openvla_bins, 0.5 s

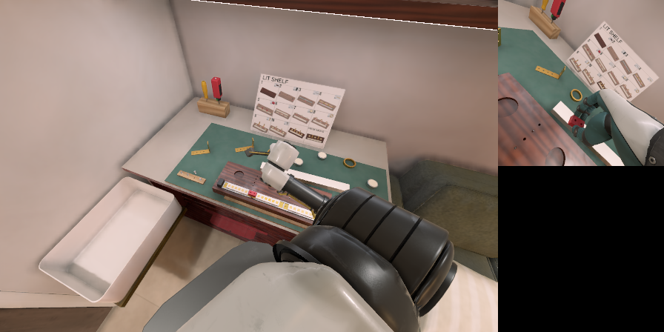R 99 -10 746, 0 56 83, 13 -82 56, 14, tips 15 32 124, 24 60 126, 6 61 125, -10 43 56, -22 42 51. Base. Head -38 52. Camera 711, 0 -61 -79

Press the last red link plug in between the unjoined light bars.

129 133 128 127 135 136 1 128 128 128 128 128 128 128 128 128 128 128 128 128 128 128 128 128 128 128 128
